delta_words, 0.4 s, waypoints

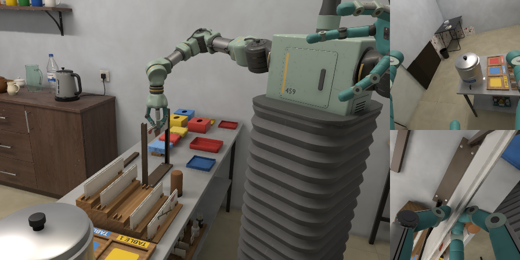R -147 445 1255, 2 100 -1, 94 -2 -35, 3, tips 0 -14 145, 6 5 143, -3 5 144. L 239 38 535, -96 29 -4, -9 -15 98, 142, tips 0 82 147, 71 -41 147, -71 -41 147. Base. Camera 694, 1 34 94, 100 -4 0

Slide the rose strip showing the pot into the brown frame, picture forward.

R down 88 tipaway 0 open 45t500536471i464478458m537475453 L right 0 tipaway 0 B500500500
